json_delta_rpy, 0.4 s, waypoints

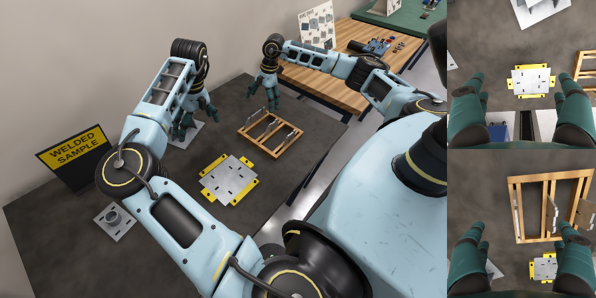R 545 -300 142, -2 5 -100, -100 0 2, 112, tips 19 -66 131, 19 66 131, -19 66 131, -19 -66 131. L 523 45 229, 0 0 -100, 0 -100 0, 112, tips 19 66 131, 19 -66 131, -19 -66 131, -19 66 131. Base. Camera 113 303 687, 47 -43 -77, -65 -76 2

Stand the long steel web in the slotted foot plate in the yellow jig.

{"right": {"position": {"x": 7.6, "y": 6.2, "z": 2.2}, "rotation": {"roll": -2.5, "pitch": -1.2, "yaw": 4.2}, "thumb": {"thumb_x": 0.0, "thumb_y": 0.1, "thumb_z": 0.1}, "index": {"index_x": 0.0, "index_y": -0.2, "index_z": 0.1}, "middle": {"middle_x": 0.0, "middle_y": -0.1, "middle_z": 0.1}, "ring": {"ring_x": 0.0, "ring_y": 0.1, "ring_z": 0.1}}, "left": {"position": {"x": -0.1, "y": -0.2, "z": 0.0}, "rotation": {"roll": -0.1, "pitch": 0.0, "yaw": 0.0}}, "base": {"forward": -0.1, "left": -0.2, "turn_left": 0.0}}
